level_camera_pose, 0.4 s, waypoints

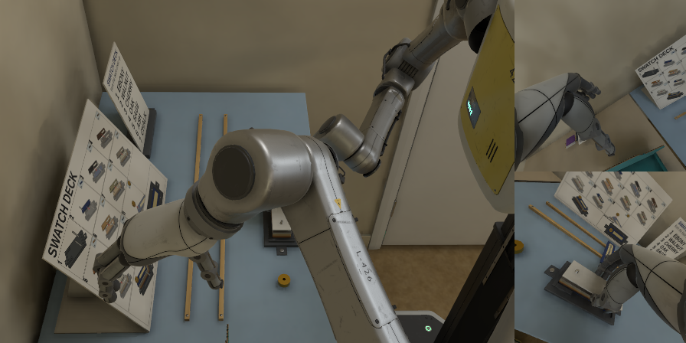R 79 1021 862, -2 100 0, -100 -2 -1, 38, tips 14 24 134, 26 78 135, 7 78 135, -11 47 60. L -97 597 387, 0 100 0, 100 0 2, 104, tips 9 10 133, 25 -112 135, 6 -113 135, -11 -113 131. Base. Camera 1076, 2 73 69, 100 -2 0
R520755466498600500400498499038t500500500i500500500m500500500r500500500 L476649347500600500600500502104t500500500i500500500m500500500r500500500 B500500500

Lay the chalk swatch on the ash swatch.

R520757466497600499400497499023t501511498i499494499m500495499
